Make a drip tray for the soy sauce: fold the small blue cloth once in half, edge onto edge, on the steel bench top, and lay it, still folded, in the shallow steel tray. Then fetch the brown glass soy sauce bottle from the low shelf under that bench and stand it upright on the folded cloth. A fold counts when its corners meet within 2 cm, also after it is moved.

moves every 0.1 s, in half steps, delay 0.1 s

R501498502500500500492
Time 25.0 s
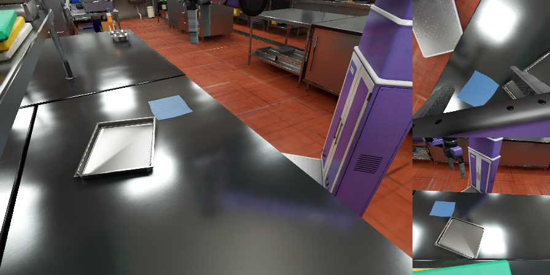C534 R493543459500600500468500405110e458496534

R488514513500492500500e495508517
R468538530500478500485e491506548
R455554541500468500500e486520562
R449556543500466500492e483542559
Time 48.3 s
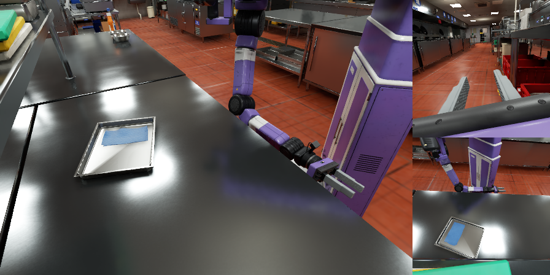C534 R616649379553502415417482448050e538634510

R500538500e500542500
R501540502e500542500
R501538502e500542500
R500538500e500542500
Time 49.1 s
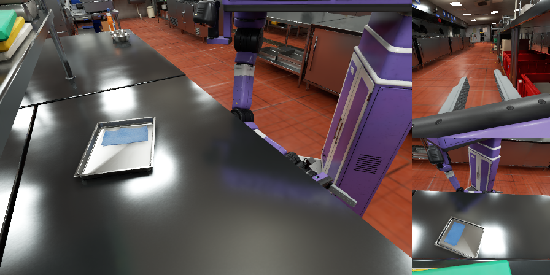C534 R616668379553502415417482448050e538655510

R500510500e503526503
R500502500e503506501
hold
hold
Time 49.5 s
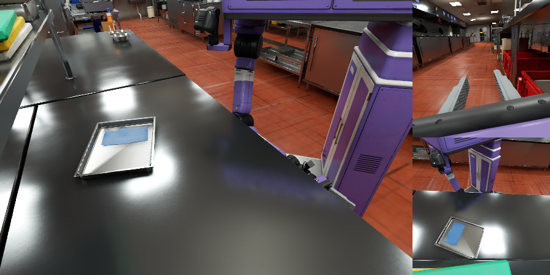C534 R616670379553502415417482448050e539658510

hold
hold
R473504524502504489500
R444508547503510480500
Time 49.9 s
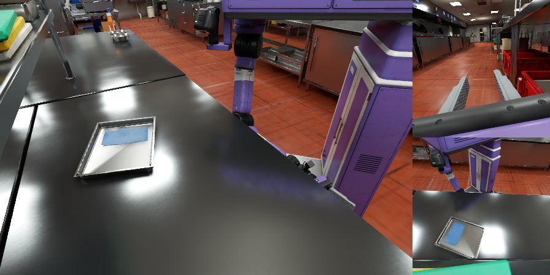C534 R614671381552501414415485449050e537659513

R440508553503512478500
R448510546500512483500
R453514540499514485500
R454514537497516486500
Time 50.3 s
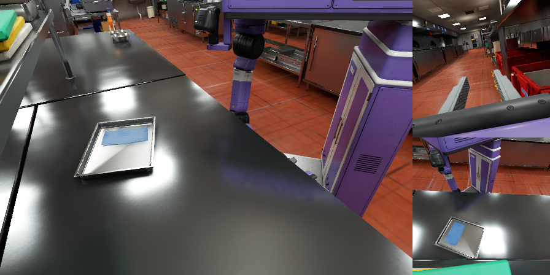C534 R603673390544496410410497456050e536663525

R453520536497518486500e508512552
R452532532499520490500e508508546
R451538530499522492500e509506539
R451548530499524492500e511504532
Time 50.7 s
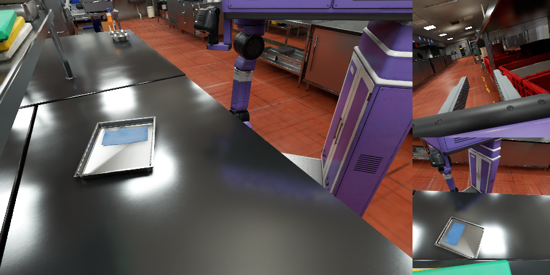C534 R593679397531492405405504469050e538666537

R444568528504530492500e517504526
R445582526508536493500e527504518
R452582521513538493500
R464572517515536495500
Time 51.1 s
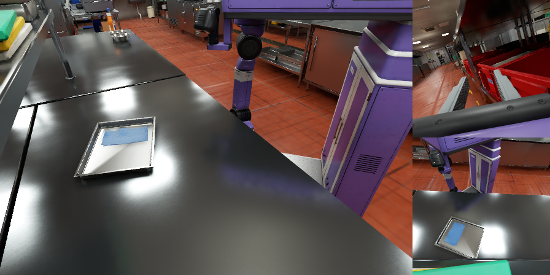C534 R580696403504496400401512495050e543667543

R472560512518536496500
R477546508518536496500
R480532503518536496500
R478520499520534495500
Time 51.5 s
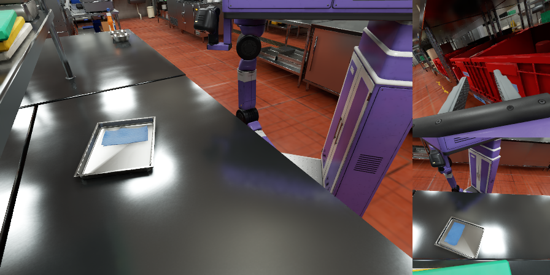C534 R575706405481506402403514519050e552667542

R480508498521534495500
R473498497521534495500
R470490494521532495500
R461482492521532495500
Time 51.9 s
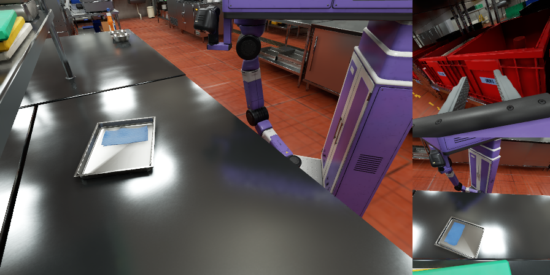C534 R570708404458522412412513545050e565665539

R455476493521532495500
R446474491521532495500e558478465
R435474491521532493500e552474456
R422478489521532493500e550468444
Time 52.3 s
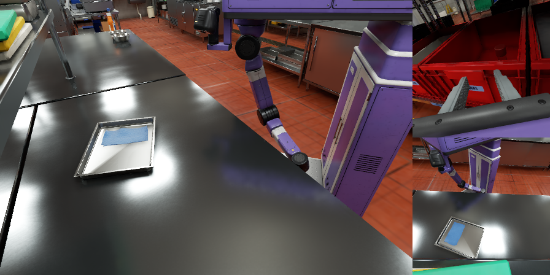C534 R559703403440538429426507566050e579661533

R410486485523532492500e544462432
R421492487519524493500
R460496495508512497500
R492498501
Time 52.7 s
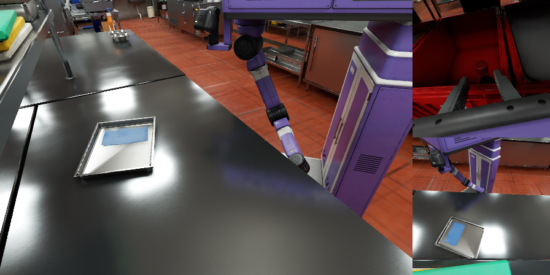C534 R542701400430550449441500581050e588654520

hold
R500496500
R493504492
R476520479
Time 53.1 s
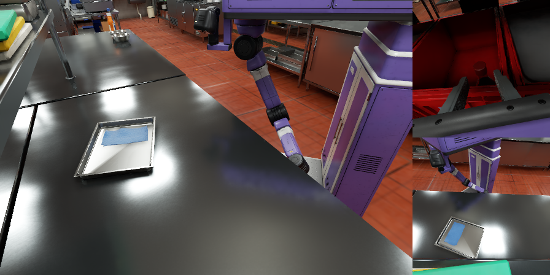C534 R542701400430550449441500581050e588653519

R462530471
R462532469500500500500
R467528471
R471522476
